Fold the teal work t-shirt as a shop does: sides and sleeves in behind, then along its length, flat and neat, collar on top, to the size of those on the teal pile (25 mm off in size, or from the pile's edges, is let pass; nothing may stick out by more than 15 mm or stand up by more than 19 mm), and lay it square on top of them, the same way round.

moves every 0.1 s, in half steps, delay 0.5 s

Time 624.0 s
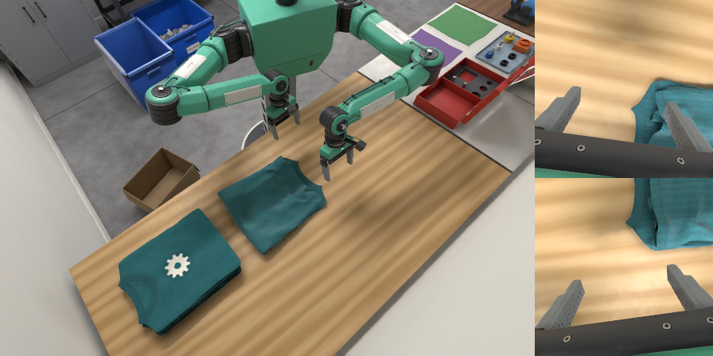C559 R498739447516597480423500437100e406669422 L543739398516596475422497438100e611683463

R471522442510500509500 L444524467514500507500
R471530440510500509500 L444532467514500509500
R475534444510502509500 L446536469514500509500
R479538451510502509500e496516502 L451540473514500509500
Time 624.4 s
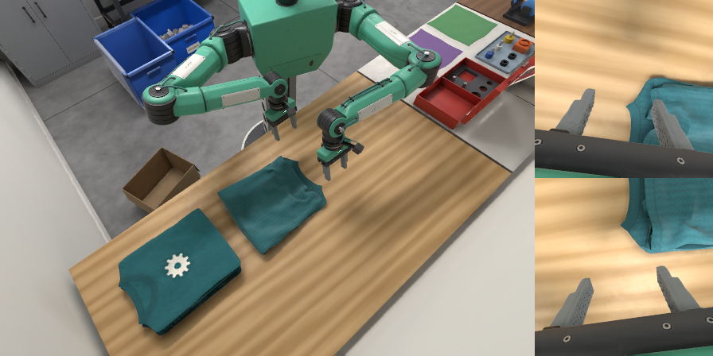C559 R497740443515597482423500437066e403670423 L540740396515596477422497438060e609683461

R482542459510500509500e500514498 L459546478512500509500
R486548465510500509484 L467550480510500509484
R490550473508500508500 L473552482508500506500
R493548480506500506500 L481550487506500506500
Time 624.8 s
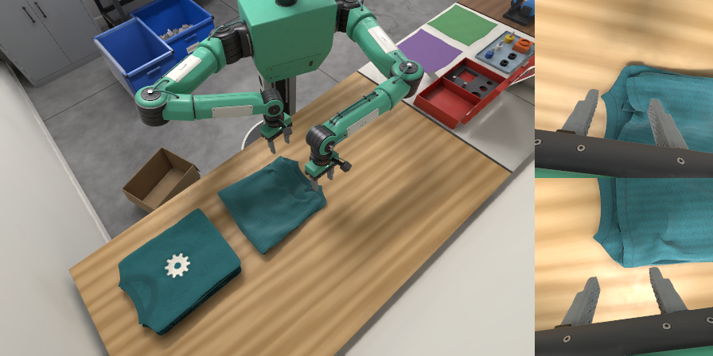C559 R490746430509599489423500437060e396674426 L527746388509599488422499437060e595688456

R497540488 L486542493504500504500e468522498
R498528494502500502500 L492530498502500502500
R500514500 L498514500
R500504502 L500502502500500502500
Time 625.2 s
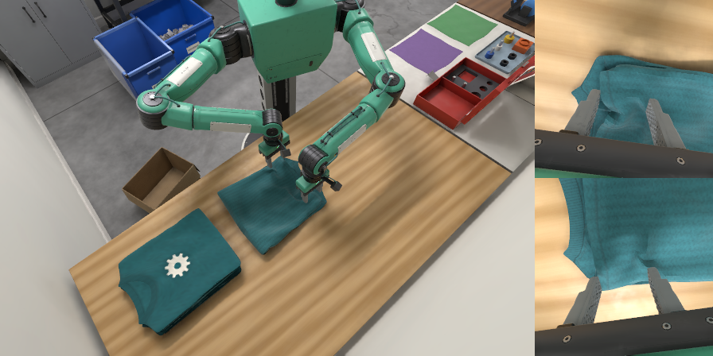C559 R487756421503600497422500437046e395678426 L519757383503600497422500437046e582696452

hold
hold
hold
hold
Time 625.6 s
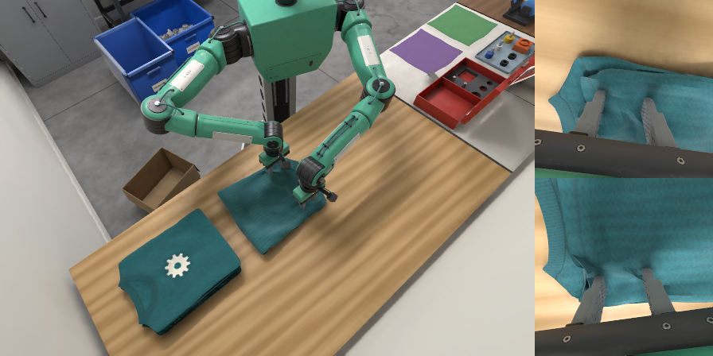C559 R486764418500600500422500437044e397682425 L516765381501600500422501437044e576700452

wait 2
R502498502
R502500502 L502500502
R502504502 L502506502
R500506502 L502510502
R500504502 L500510502
hold
R502502502 L502504502
hold
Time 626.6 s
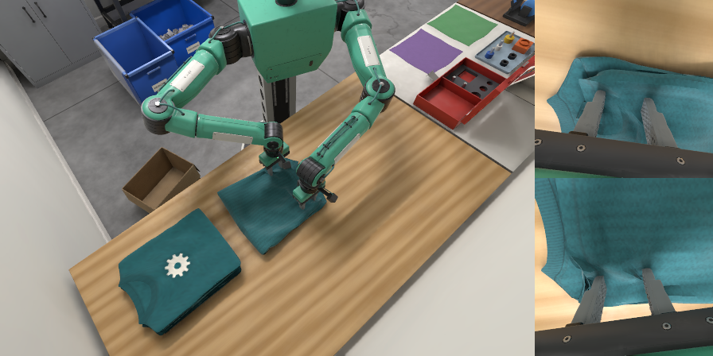C559 R486764418500600500422500437044e397682425 L516765381500600500422500437044e576701452

hold
R500502502
hold
hold
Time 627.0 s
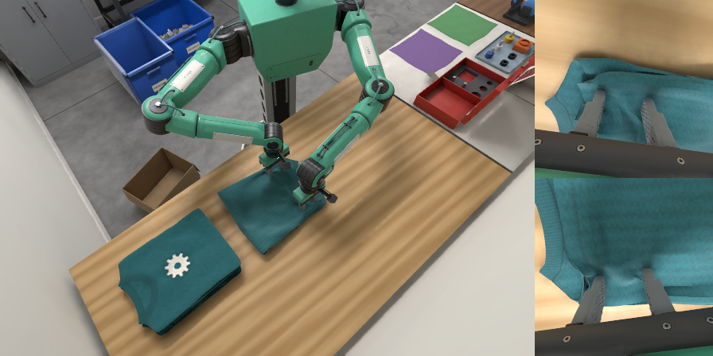C559 R486765418500600500422500437044e397683424 L516767381500600500422500437044e575702452

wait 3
R502502502 L502502504
R506502504 L506504506
R510502509 L510504509
R515502513 L515504513
R519502517 L521504517
R525502521 L527504522
R529502526 L531504526
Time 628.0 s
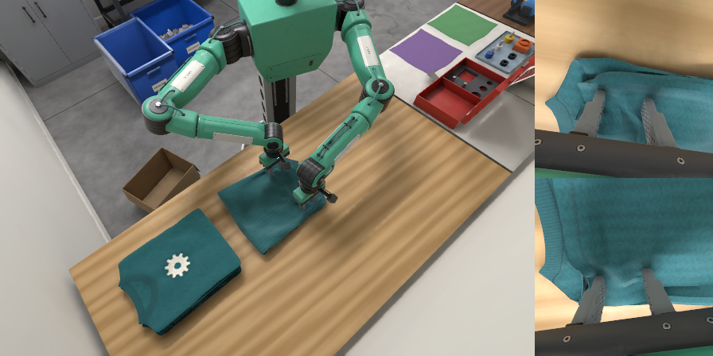C559 R486765418500600500422500437044e397683424 L516766381500600500422500437044e575702452

R532502528 L534504528
R534502530 L536504530
R536502532 L538504532
R538502534 L540504532
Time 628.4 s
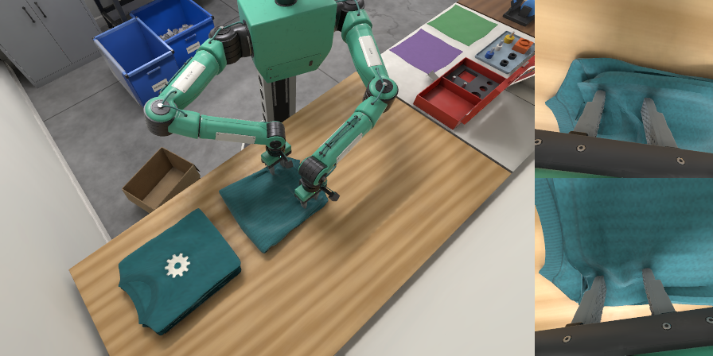C559 R488765420500600500422500437044e399683423 L518767383500600500422500437044e580702453

R540502536 L542504535
R542502537 L544504537
R544502537 L544506537
R542502537 L544506537
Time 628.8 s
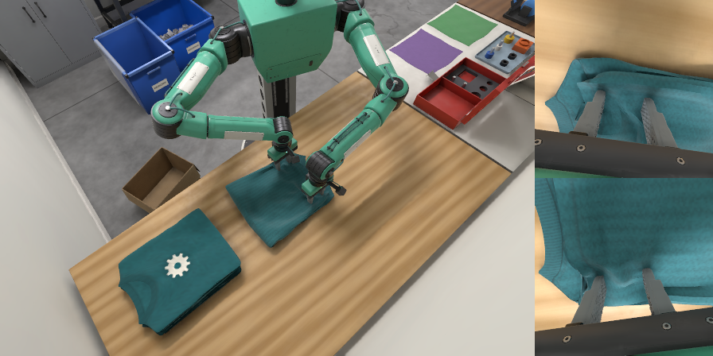C559 R494765425500600500422500437044e406684420 L524767388500600499422499437044e589703455

R542502537 L544504537
R542502537 L546504537
R542504537 L546506537
R542502537 L544506537
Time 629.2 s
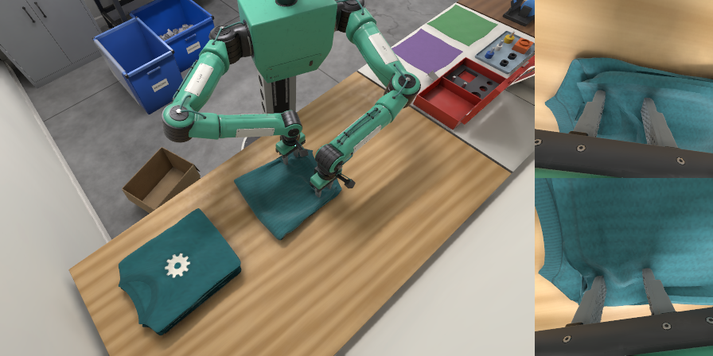C559 R502765432500600500422500437044e414685417 L532767394500600499422499437044e600703458

R542502537 L544504537
R542504537 L544504537
R542502535 L544506537
R542502535 L544506537
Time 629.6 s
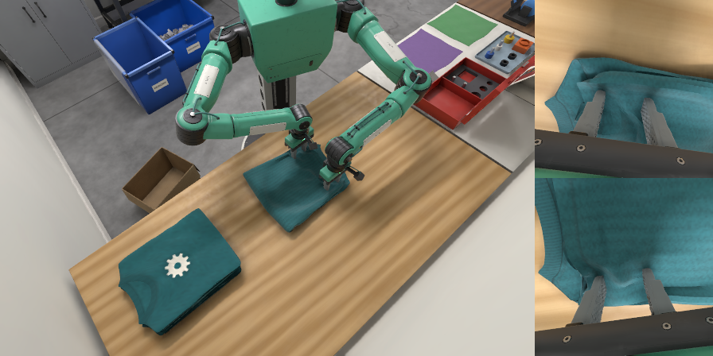C559 R511765439500600500422500437044e425686415 L541767401499600499422499437044e610704463

R542504537 L544506537
R542502537 L544506537
R540502536 L542506537
R540504534 L542506537
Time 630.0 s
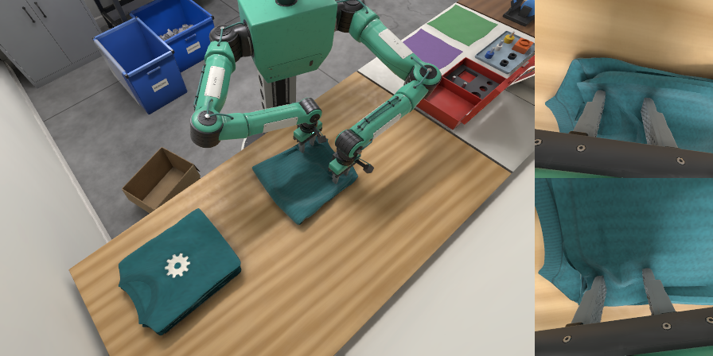C559 R519765446500600500422500437044e436688413 L550767408499600500422499437044e620704469

R538504532 L540504534
R536502532 L538506532
R534502530 L534506530
R531504526 L530504528500500498500
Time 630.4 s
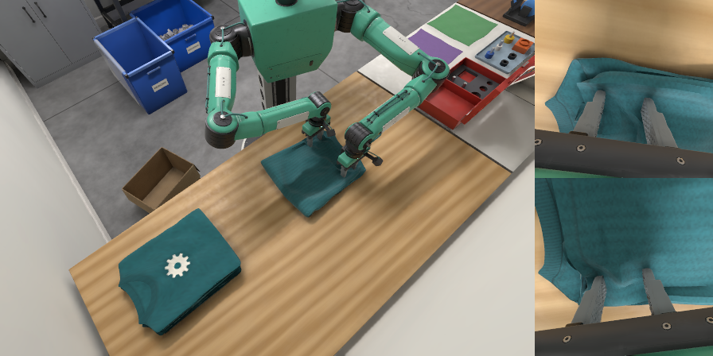C559 R528765453500600500422500437044e447690413 L558767415499600500422499437044e628704476

R525504523 L529506524
R521502519500500500500 L523506521
R517502517 L519504517
R513504513 L515504515
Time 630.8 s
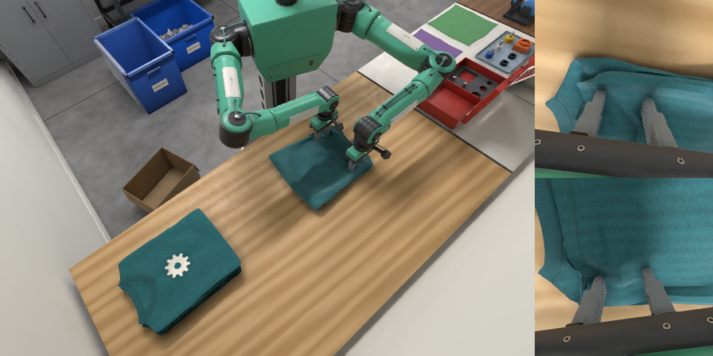C559 R536765459500600500422500437044e458691414 L566767422499600500422499437044e636704483

R509504511 L511504511
R506502508 L508504508
hold
hold
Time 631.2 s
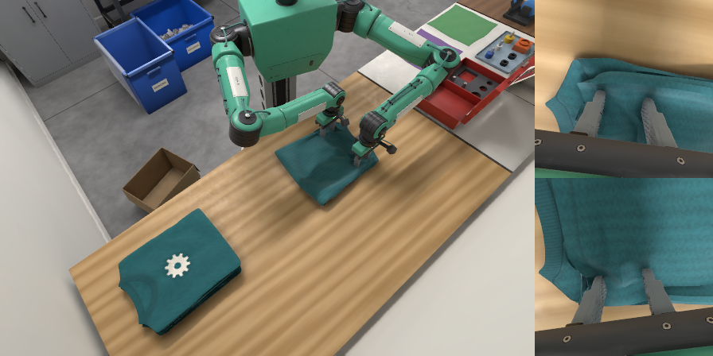C559 R542765464500600500422500437044e465692415 L572767426500600499422499437044e640704489

hold
hold
R500494502 L502496504
R500486502 L502488504500498500500
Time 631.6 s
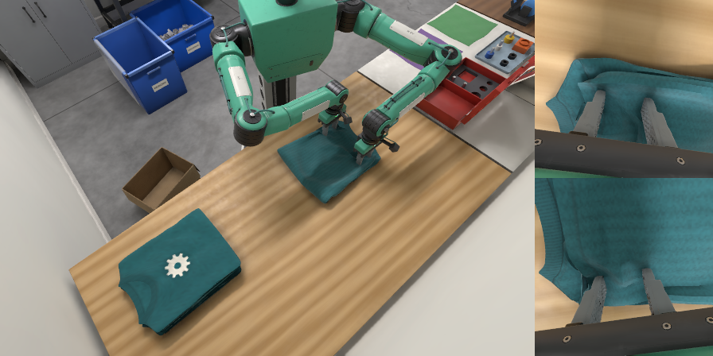C559 R544765466500600500422500437044e468693416 L574767428500600499422499437044e642703491

R500480506498500502500 L502480504500498502500
R502476508 L504474506
R511482517498500502500 L513480513498500502500
R519492525 L523492521
R524498529 L531500526
R524500529 L531502524
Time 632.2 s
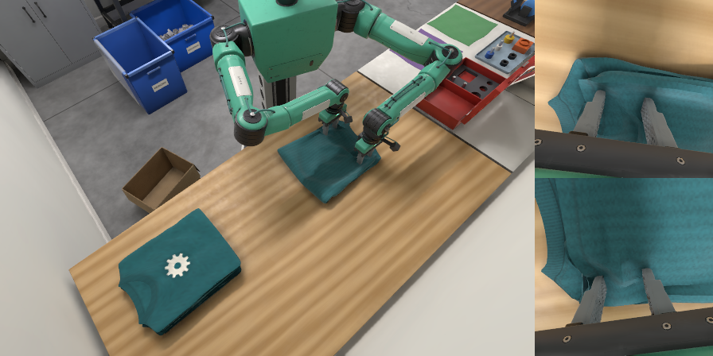C559 R544764466500600500422500437044e468692416 L574766428500600499423499437044e642703491

R517510523 L521510515
R507518512 L512516509
R502522506 L504520504
R500518502 L500518502
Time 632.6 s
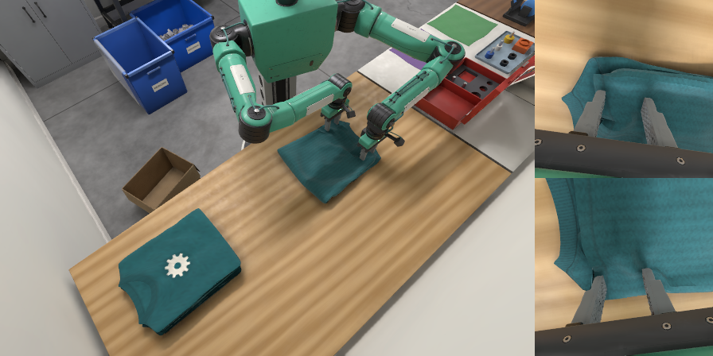C559 R547761469498600499422498437044e473690417 L577762431498600499423498437044e645702495

R498510502 L498510502
hold
hold
hold
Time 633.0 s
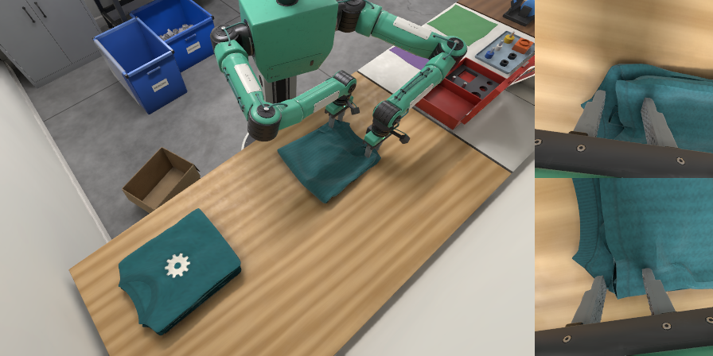C559 R551763473498600499422498437044e479692419 L583764434498600499423498437044e649702500

hold
L500502502
hold
R498502502 L498502502
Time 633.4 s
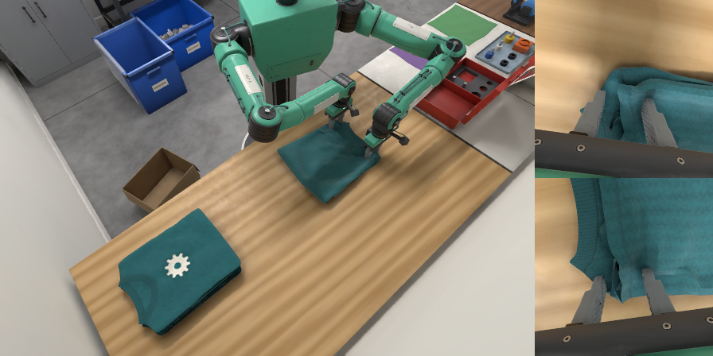C559 R551765474498600499422498437044e479693420 L583767434498600499423498437044e649703501

hold
R498502500
R498502500
L498504502
R498502502
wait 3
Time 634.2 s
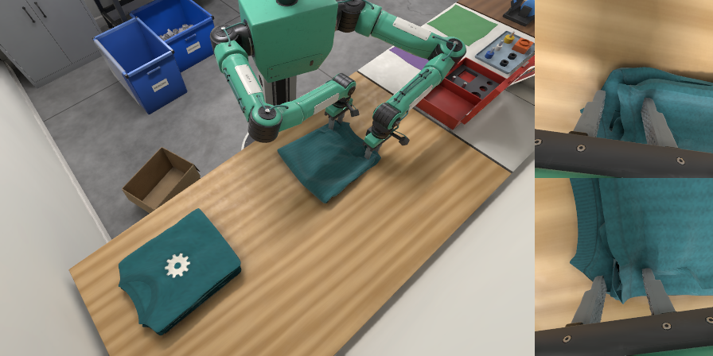C559 R551766474498600498422498437044e479693420 L583767434498600498423497437044e649704501

L500502502
hold
R498502500500498500492 L498502500502500498495
R496502500502498498500 L496502500
R494502500502500496496 L496502500502500496494
R494500498502502496500 L494502498502500494500
R494502498504500496494 L494502498504500494495
R494502498 L494502498
R494502498502500498495 L494502498502500498492
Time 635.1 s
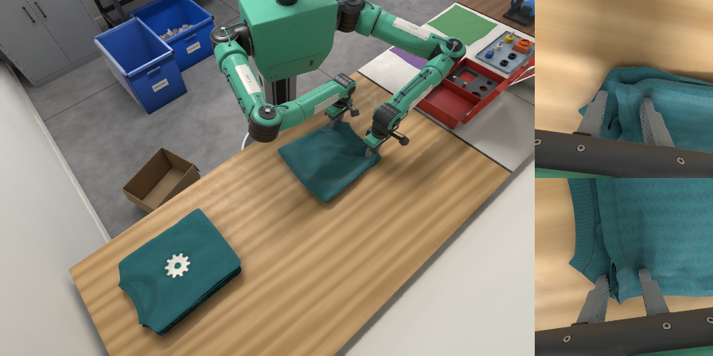C559 R551766474498600498423497437036e480693420 L583767434498600499423498437039e649704501

R494502498 L494502498
R494502498500500500494 L494502498500500500496
R492502498 L492502498
R492502498500500500495 L494502498500500500494
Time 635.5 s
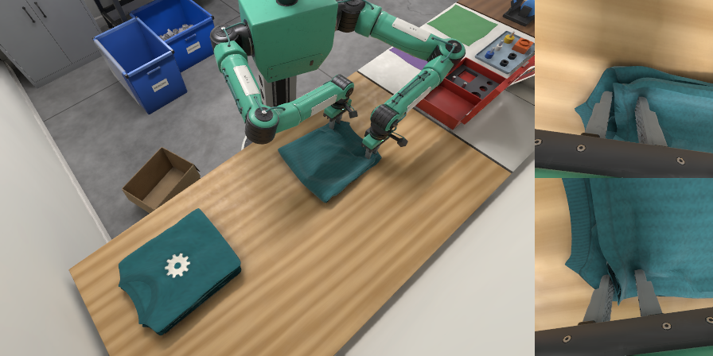C559 R550766473500600500423500437026e477694419 L582767434501600501423501437029e647703498

R492502496 L492502498
R492504496500500498496 L492502498500500498497
R492502498 L492502498
R492502496500500500497 L492502498500500500497
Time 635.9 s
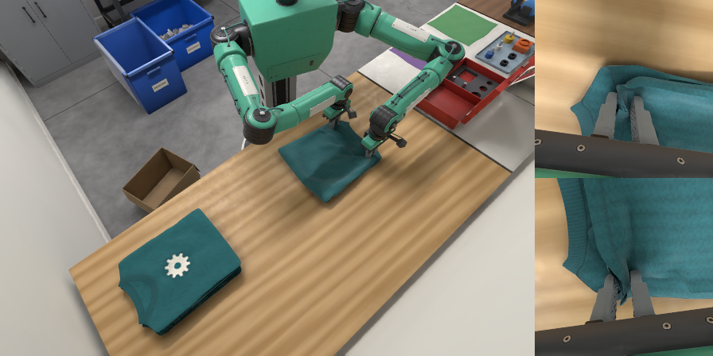C559 R549766472500600501423501437017e475694418 L581767433500600501423501437017e646703497

R492504496 L492502498
R494502496 L494502498
R494502498
L496502500
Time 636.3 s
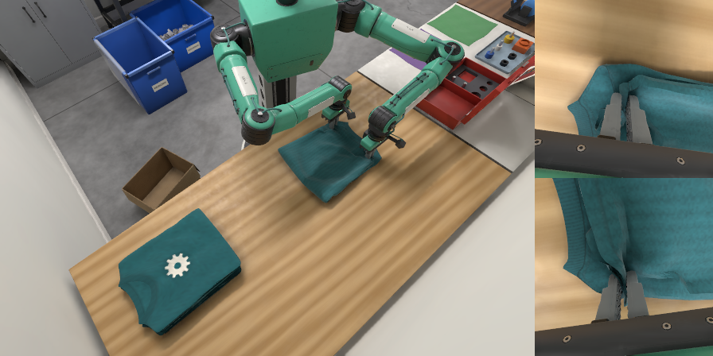C559 R548766471501600501423502437008e474694418 L580767432501600501423501437007e646704496

R496502500498500500490 L496502500500500500490
R498502500
hold
hold
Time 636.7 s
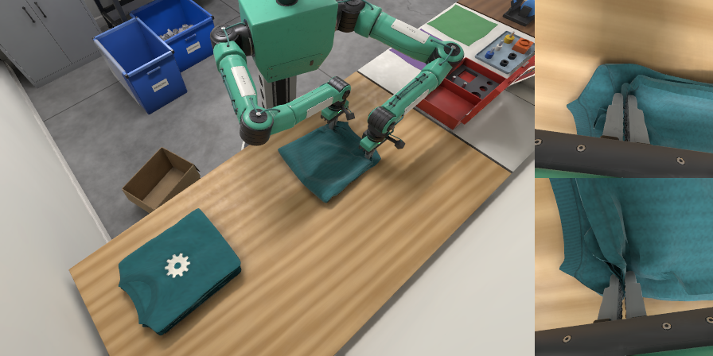C559 R547765471501600501423501437005e472694417 L579767431501600501423501437004e645704495

hold
hold
hold
R498504500
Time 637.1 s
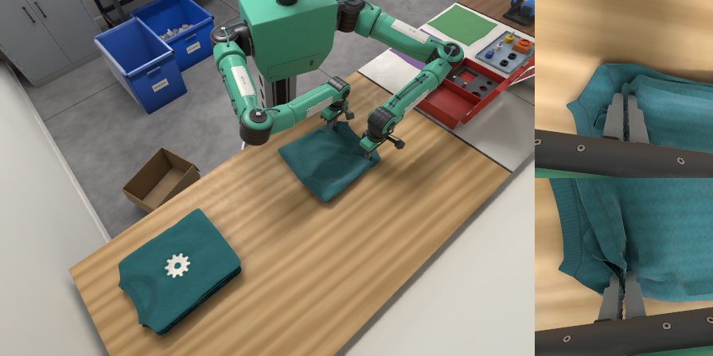C559 R547765471501600500423501437004e472694417 L579767431501600501423501437003e645704495

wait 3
R496500500 L496500500
R496496500 L496496500
R496490500 L496490500
R496486500500502502500 L496486500
R496482500 L496480500
R496480500 L496478500
R496480500 L496478500
R496482500 L494480500
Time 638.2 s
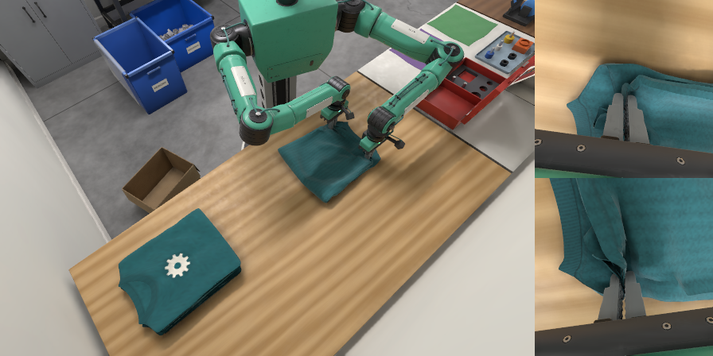C559 R547765470501600500423501437004e472693417 L579766431500600501423501437003e645704495

R496486500 L496484500
R496490500 L496490502500502500500
R498494500 L498494502
hold
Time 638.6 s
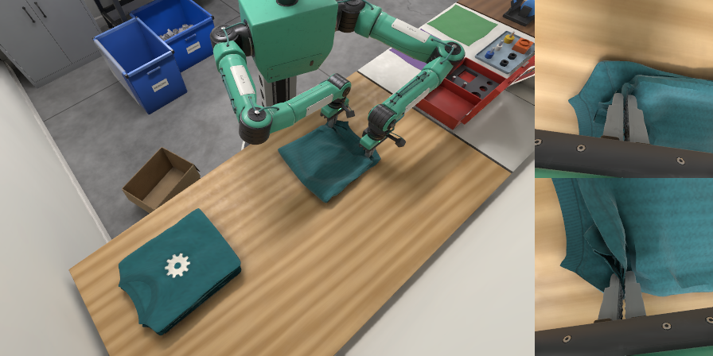C559 R546761470500600500422500437004e472691417 L579763431500600501423501437003e645702494

hold
hold
hold
R496498502
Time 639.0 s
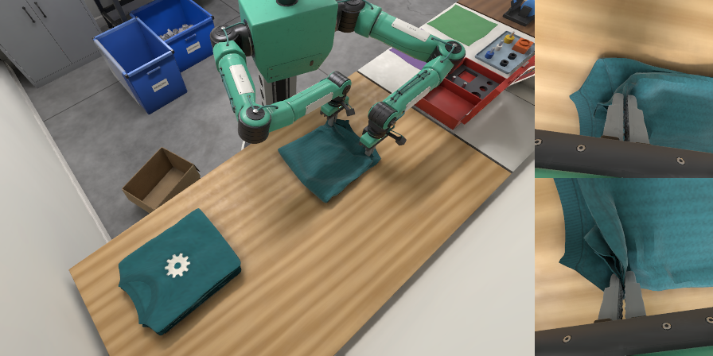C559 R546759470500600500422500437004e471690417 L578760431500600500422500437003e645701494

R494498502 L494500500
hold
hold
hold
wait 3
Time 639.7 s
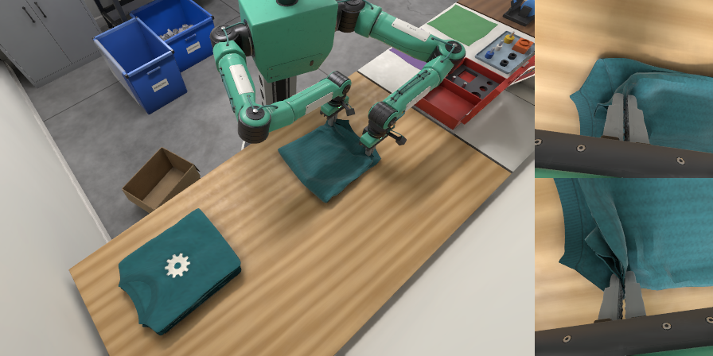C559 R546759470500600500422500437004e471690417 L578760430500600500422500437003e645701494

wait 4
R498502502
R498506502
R500508502
R502510502
R502514504
R500518504
R500516504498500500500
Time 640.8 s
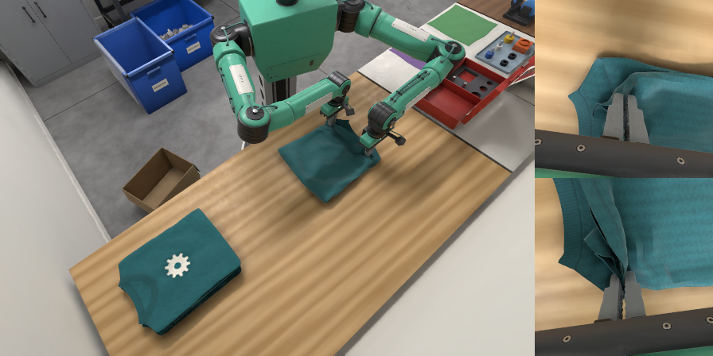C559 R546759470500600500422500437004e471690417 L578760430500600500422500437003e645701494

R500514504
R500510502
R500506502
R500504502
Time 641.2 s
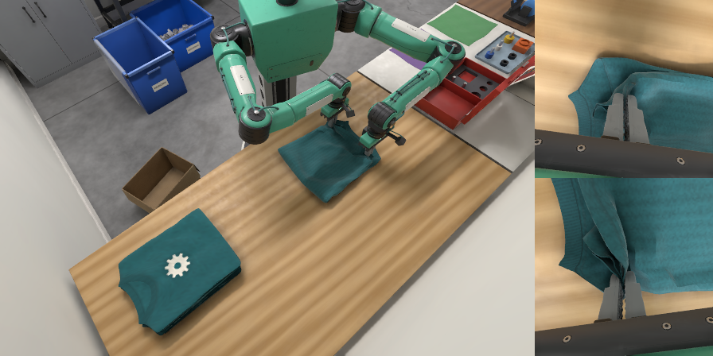C559 R546761470500600501422500437004e472691417 L578760430500600500422500437003e645701494

L498498502
hold
R498500500500500500500
hold
